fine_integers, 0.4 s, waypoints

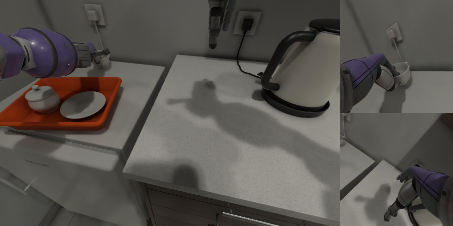R 582 5 205, 0 0 -100, 100 0 0, 96, tips 15 -12 123, 21 106 124, 4 106 125, -13 107 122. L 783 483 -1, 53 10 -84, -64 -60 -48, 0, tips 14 -35 124, 24 -48 125, 7 -51 124, -10 -40 61. Camera 192 18 315, 71 16 -69, 22 -98 0
58215,491,20532,22203,22223,-2,9600,1492,-1201,12307,2112,10563,12425,393,10631,12533,-1256,10666,12163,78291,48294,-88,-24627,11696,-6494,0,1408,-3488,12391,2366,-4807,12502,671,-5133,12417,-967,-4040,6071

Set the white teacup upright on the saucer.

58153,470,20576,22204,22222,10,9600,1492,-1200,12307,2113,10562,12425,393,10631,12533,-1256,10666,12164,75265,47096,5979,-24722,11164,-6385,0,1787,-5405,11697,2059,-3897,12099,513,-4377,12016,-967,-4154,5698
